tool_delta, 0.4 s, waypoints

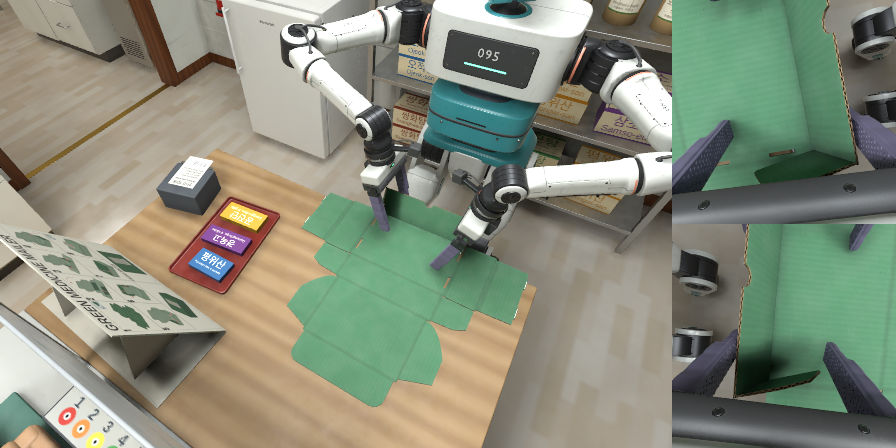R 124 779 669, 24 96 -16, -56 0 -83, 99. L 249 804 580, -25 96 14, 56 2 83, 128. Base. Camera 1620, -3 77 63, 100 4 0

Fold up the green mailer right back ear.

R515500452501501501523 L498502504498499500501 B500500500
